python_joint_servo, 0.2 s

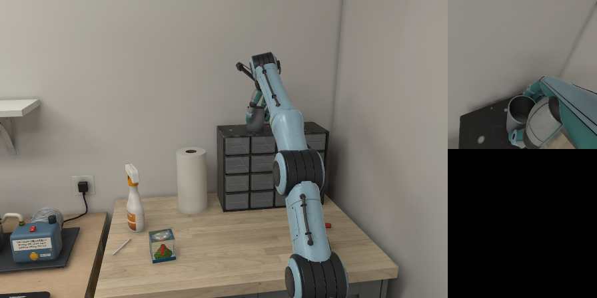R joints 1 30 -1 37 -14 71 54, 1073 -33 356, 33 26 -91, 67 -74 3, 58, tips 18 17 148, 25 93 149, 5 93 149, -15 87 145, -33 89 130. Camera -328 314 671, 94 -15 -30, -16 -99 0
arm.servo_j([0.021, 0.525, -0.022, 0.639, -0.237, 1.244, 0.940])
arm.gripper.move(0.058)
arm.move_thumb(0.018, 0.017, 0.148)
arm.move_index(0.025, 0.093, 0.149)
arm.move_middle(0.005, 0.093, 0.149)
arm.move_ring(-0.015, 0.087, 0.145)
arm.move_little(-0.033, 0.089, 0.130)

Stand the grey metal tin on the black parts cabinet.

arm.servo_j([0.020, 0.524, -0.021, 0.641, -0.238, 1.244, 0.941])
arm.gripper.move(0.044)
arm.move_thumb(0.019, 0.026, 0.148)
arm.move_index(0.024, 0.088, 0.149)
arm.move_middle(0.005, 0.090, 0.149)
